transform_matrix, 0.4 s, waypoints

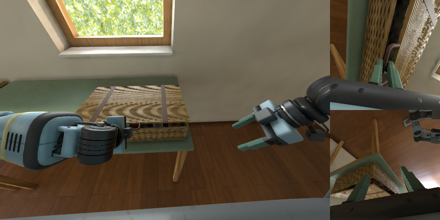R 366 -260 215, 12 46 -88, -97 26 1, 72. L 455 141 152, 68 1 -73, 73 0 68, 13. Base. Head -3 46. Camera 186 -4 532, 70 -4 -72, -5 -100 0
right matrix: -0.228 -0.966 0.118 0.366 -0.849 0.257 0.462 -0.260 -0.477 0.005 -0.879 0.215; gripper: 0.072
left matrix: -0.007 0.732 0.681 0.455 1.000 0.002 0.009 0.141 0.005 0.681 -0.732 0.152; gripper: 0.013
base: 0.000 0.000 0.000
head: -0.051 0.797

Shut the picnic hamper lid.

right matrix: -0.228 -0.966 0.118 0.366 -0.849 0.257 0.462 -0.260 -0.477 0.005 -0.879 0.214
left matrix: -0.006 0.726 0.687 0.451 1.000 0.001 0.008 0.141 0.005 0.687 -0.726 0.126
head: -0.050 0.795
